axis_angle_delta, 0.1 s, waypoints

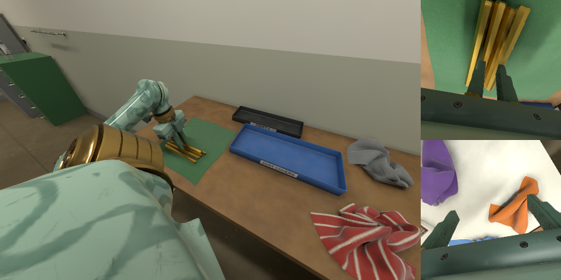R 302 -360 182, 0 1 -100, 0 100 1, 110. L 272 471 37, 25 -16 -95, 83 54 13, 18. Base. Head 62 42. Camera 183 74 413, 35 66 -67, 88 -47 0

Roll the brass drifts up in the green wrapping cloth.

right position: 0.0 0.0 -0.1; rotation: -0.98 -0.20 0.04 0.3
left position: 0.0 0.0 0.0; rotation: -0.36 0.30 0.88 0.7
base: 0.0 0.0 0.0
head: -0.8 -0.2
